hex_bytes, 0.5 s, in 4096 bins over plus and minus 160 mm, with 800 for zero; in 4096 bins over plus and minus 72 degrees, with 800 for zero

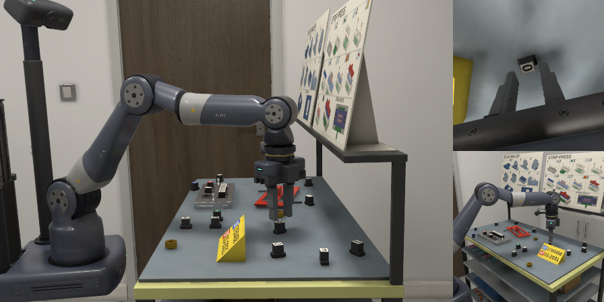R 111 285 960, 0 100 1, 83 0 56, 31. Base. Camera 342, -1 15 99, 100 4 0

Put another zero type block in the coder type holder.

8118097FD800800800B83800800800
